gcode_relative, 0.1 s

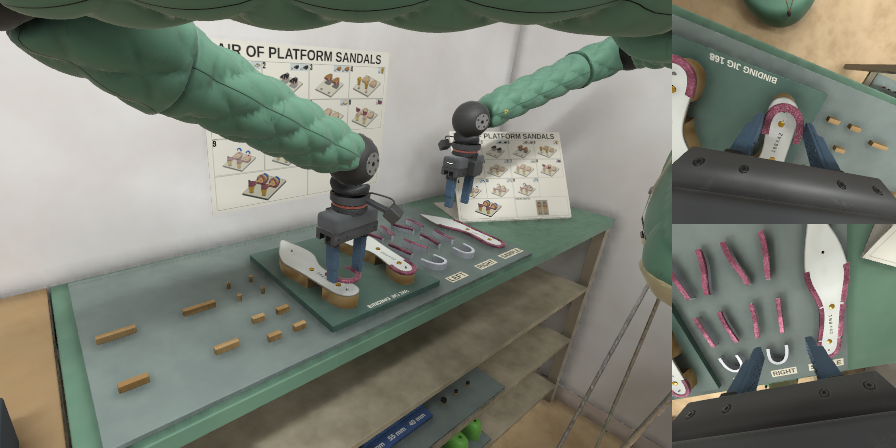R 570 -325 130, 0 1 -100, -19 -98 -1, 58. L 572 125 94, 1 0 -100, 7 100 0, 55. Camera 172 621 441, 61 -70 -37, -75 -67 4

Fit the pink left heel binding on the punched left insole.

T1 G91 G1 X-0.1 Y0.2 Z0.2
T2 G91 G1 X-0.4 Y-0.2 Z-4.3 A0.0 B0.0 C0.0 S46.0
